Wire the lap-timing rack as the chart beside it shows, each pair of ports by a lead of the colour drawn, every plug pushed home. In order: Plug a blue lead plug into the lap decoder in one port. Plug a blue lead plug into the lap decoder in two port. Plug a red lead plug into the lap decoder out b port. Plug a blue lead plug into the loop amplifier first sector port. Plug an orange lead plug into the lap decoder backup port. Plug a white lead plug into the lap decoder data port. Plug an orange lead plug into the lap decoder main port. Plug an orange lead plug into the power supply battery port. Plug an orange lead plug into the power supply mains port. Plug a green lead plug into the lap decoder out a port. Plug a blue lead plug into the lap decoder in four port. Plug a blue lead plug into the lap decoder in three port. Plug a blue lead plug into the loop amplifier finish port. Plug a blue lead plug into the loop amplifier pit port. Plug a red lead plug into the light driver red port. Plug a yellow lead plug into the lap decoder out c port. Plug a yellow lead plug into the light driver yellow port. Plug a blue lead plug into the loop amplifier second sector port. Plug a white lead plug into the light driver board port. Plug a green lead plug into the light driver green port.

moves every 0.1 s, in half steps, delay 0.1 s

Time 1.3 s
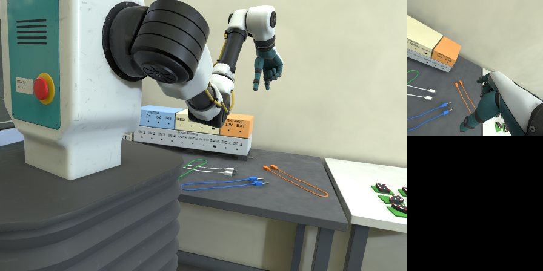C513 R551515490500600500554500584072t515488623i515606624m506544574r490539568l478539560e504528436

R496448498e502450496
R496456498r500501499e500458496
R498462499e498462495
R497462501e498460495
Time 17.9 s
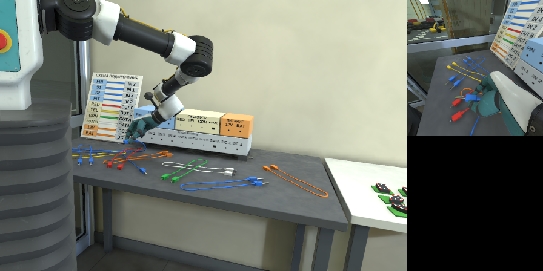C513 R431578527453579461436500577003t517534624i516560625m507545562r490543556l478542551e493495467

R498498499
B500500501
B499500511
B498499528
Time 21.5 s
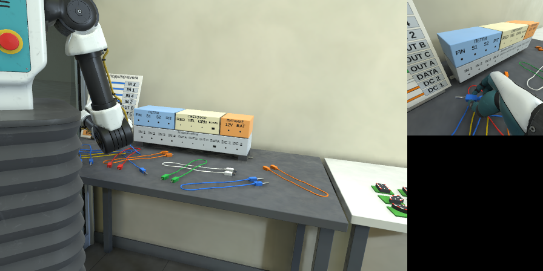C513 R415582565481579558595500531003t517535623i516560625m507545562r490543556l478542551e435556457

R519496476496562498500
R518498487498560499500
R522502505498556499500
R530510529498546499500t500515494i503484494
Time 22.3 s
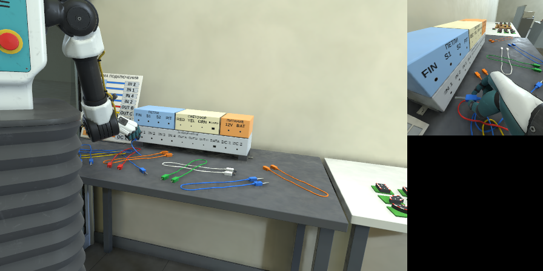C513 R428586571517581556596500471004t516534623i517561625m507545562r490543556l478542551e420552476

R497496496t500514495i501486495
Rt500507498i501492498
Ri501493498
hold
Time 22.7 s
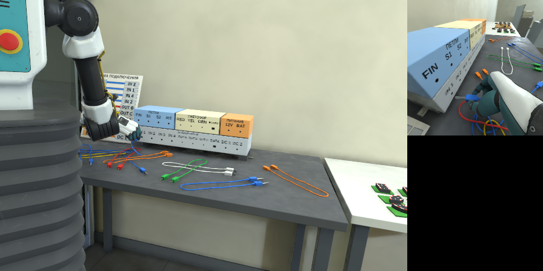C513 R428587572517581556596500471004t516534624i515561625m507545562r490543556l478542551e420552477

hold
R498496499
hold
R498496499
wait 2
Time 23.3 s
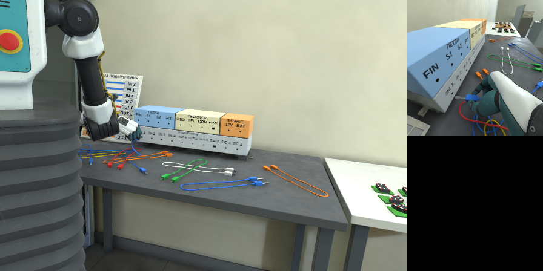C513 R428587572517581556596500471004t516534624i515561625m507545562r490543556l478542551e420552477

R501498503500508500500
R502500505503518499500
R500500509503522499500
R502500508503520499500
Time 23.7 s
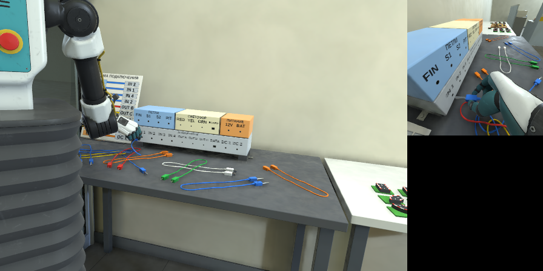C513 R429587573521580556594500465004t516534624i515561625m507545562r490543556l478542551e418551479

R502498508501514498500
R502498508
R502496508
R503496506
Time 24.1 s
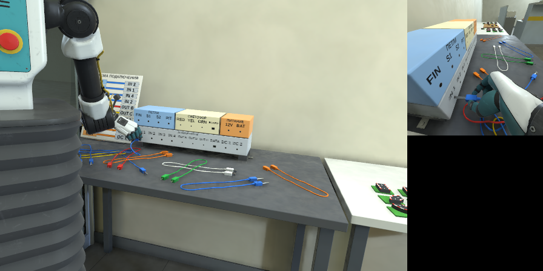C513 R429588575527580554590499456004t516534624i515561625m507545562r490543556l478542551e414549484

R501496507
R497496505
R498496504
hold
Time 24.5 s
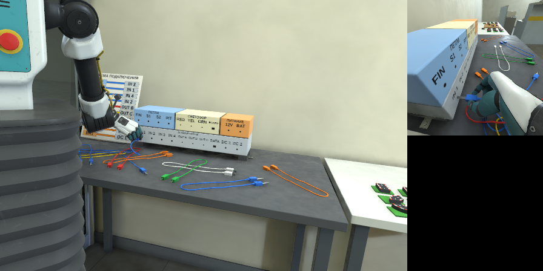C513 R430588577527580554590499456004t516534624i515561625m507545562r490543556l478542551e414548486

hold
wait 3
R500494496
hold
hold
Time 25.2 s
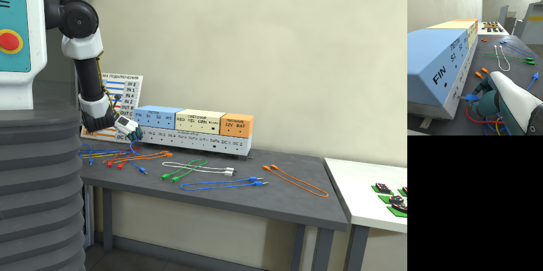C513 R430587577527580554590499456004t516534624i515561625m507545562r490543556l478542551e414548486

hold
R496496498t500511496i502488496
R496496500t500512496i502487496
R496496503502502501500t500513496i502486496
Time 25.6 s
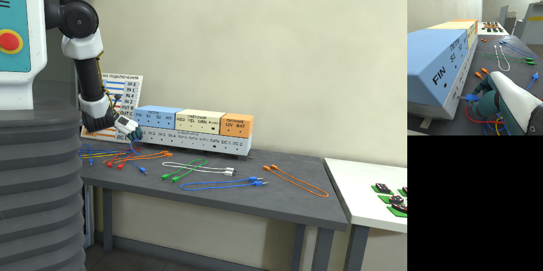C513 R430587577527580554590499456004t516534624i515561625m507545562r490543556l478542551e414548486

R499496506
R502496510500502500500
R502496510
R501496512500502500500t500514495i503484494
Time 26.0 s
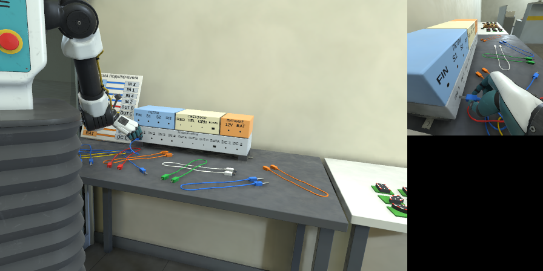C513 R429587579528580554589500455003t515535623i515561626m507545562r490543556l478542551e413547487

R503498511t503517494i504481492
R502496513t504520493i504478491
R502496513500502500500t505523491i503477490
R502496513t506526489i504475488
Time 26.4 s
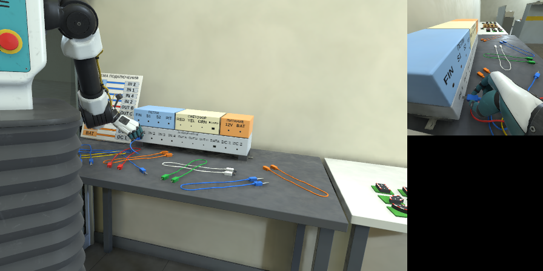C513 R430587581528580553589500454001t514536623i517559625m507545562r490543556l478542551e411545490

R501496514503502499500t506528487i502471485
R502496517t508528487i501471485
R502498517t511528487i505471486
R503496520502500501500
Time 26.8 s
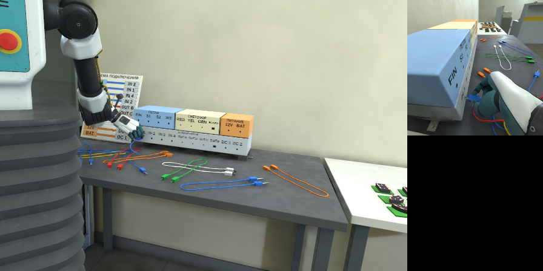C513 R430587582530580553588499452001t510537623i516560625m507545562r490543556l478542551e410543492

R502498522
R503498520t513527487i506471486
R501498514500500500500
hold
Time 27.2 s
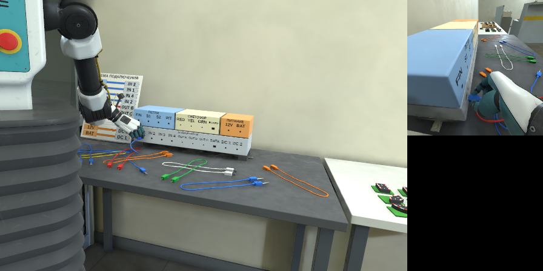C513 R431587584530580553587500451001t510537623i516561625m507545562r490543556l478542551e409541494

Rt514527487
R501498507
hold
Rt511521492i504477491
R499496502t504507498i501492498
R499496497t500499500i500501500
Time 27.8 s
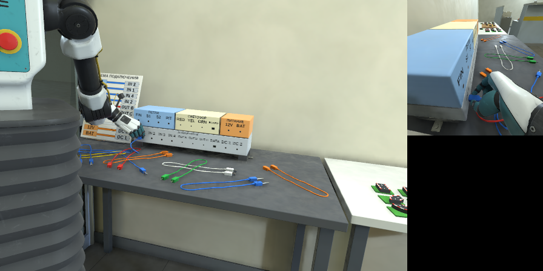C513 R431587585530580552587499451001t510537623i515561625m507545562r490543556l478542551e409541495

Rt500497500i500503500
Rt501496500i500505500
Rt503490501i500507500m500499505r500498504l500498504
Rt504491501i500504500m500499504l500499503
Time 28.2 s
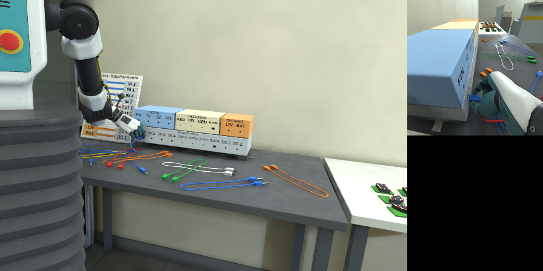C513 R431587585530580553587500451006t510534623i515565626m507545562r490543556l478542551e409541494

Rt503494501m500498508r500498506l501498506
Rt502498501m500500506l501499504
R498492495m499500506r500500504l501499504
R495474479500492500500m500500502r500500502
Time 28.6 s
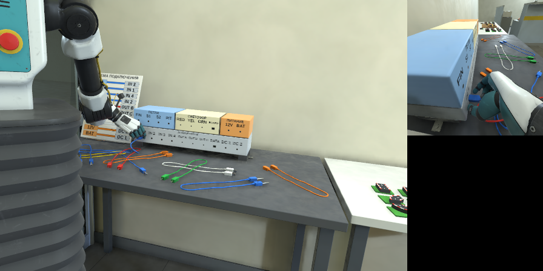C513 R431587585530580553587500451015t514525624i515569626m507543571r490541562l479539557e409542494

R489454465500482500500t501500500m500500502r500500502l500500502
R479444459499464502500r500500502
R463442464497450501500
R454448471496442500500
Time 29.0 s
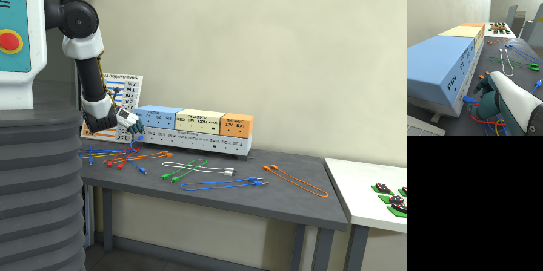C513 R427578579519580557595500468016t515525624i515569626m507543574r490541565l479539560e416548485

R451454476496442500500
R453470482496442500500
R453484486497442501500
R456498490497442501500
